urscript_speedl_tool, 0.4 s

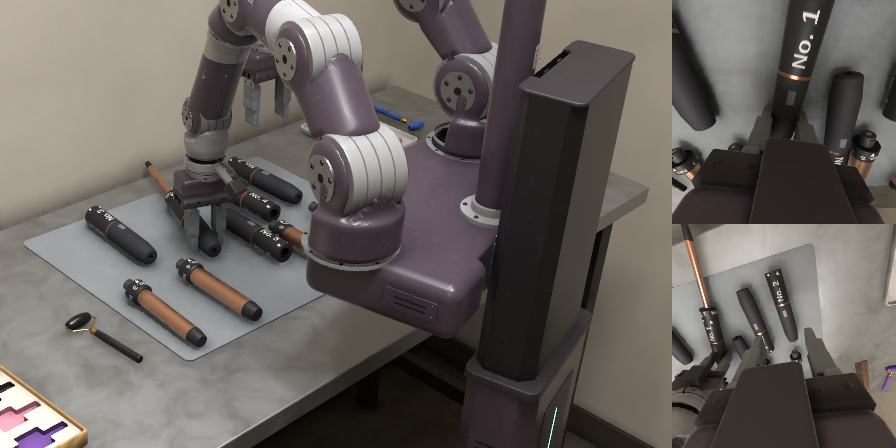R -63 807 1827, 0 100 0, 74 0 67, 56. L -148 944 1610, 0 100 -1, 89 0 46, 34. Base. Camera 1814, 4 49 87, 100 -7 0

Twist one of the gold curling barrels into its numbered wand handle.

speedl(in_tool([0.000, 0.000, 0.000, 0.00, 0.00, 0.00]), a=5) # right
rq_move(102) # right
speedl(in_tool([0.001, 0.000, 0.001, 0.00, -0.02, 0.00]), a=5) # left
rq_move(104) # left
set_base([0.000, 0.000, 0.000])
